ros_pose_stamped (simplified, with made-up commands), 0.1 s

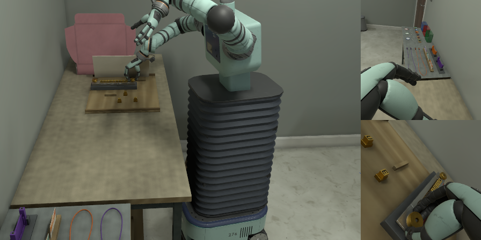R 413 -335 60, 0 0 -100, 100 -5 0, 22, tips 13 20 104, 18 55 106, 3 53 106. L 485 234 458, 76 -17 -63, -2 -97 24, 81, tips 13 10 103, 18 -89 104, 3 -89 105. Base. Camera 718 1663 860, -24 -85 -46, -96 26 2
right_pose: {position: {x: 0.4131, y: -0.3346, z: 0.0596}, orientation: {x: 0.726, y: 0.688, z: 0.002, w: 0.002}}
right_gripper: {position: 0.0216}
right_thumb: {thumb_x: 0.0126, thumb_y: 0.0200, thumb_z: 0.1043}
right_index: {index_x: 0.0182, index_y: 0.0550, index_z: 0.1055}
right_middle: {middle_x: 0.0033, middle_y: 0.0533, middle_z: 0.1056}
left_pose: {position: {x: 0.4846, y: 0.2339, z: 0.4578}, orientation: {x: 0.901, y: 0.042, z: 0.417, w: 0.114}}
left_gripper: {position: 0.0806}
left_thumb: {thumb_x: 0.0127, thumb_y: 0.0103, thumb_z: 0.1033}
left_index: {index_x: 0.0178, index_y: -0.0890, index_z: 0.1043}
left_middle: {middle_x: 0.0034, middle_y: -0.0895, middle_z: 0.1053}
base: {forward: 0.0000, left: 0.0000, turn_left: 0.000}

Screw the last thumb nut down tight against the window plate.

right_pose: {position: {x: 0.4124, y: -0.3347, z: 0.0593}, orientation: {x: 0.726, y: 0.687, z: 0.002, w: 0.001}}
right_gripper: {position: 0.0029}
right_thumb: {thumb_x: 0.0146, thumb_y: 0.0448, thumb_z: 0.0963}
right_index: {index_x: 0.0171, index_y: 0.0408, index_z: 0.1005}
right_middle: {middle_x: 0.0033, middle_y: 0.0480, middle_z: 0.1026}
left_pose: {position: {x: 0.4842, y: 0.2338, z: 0.4580}, orientation: {x: 0.901, y: 0.042, z: 0.417, w: 0.114}}
base: {forward: -0.0001, left: 0.0000, turn_left: 0.000}
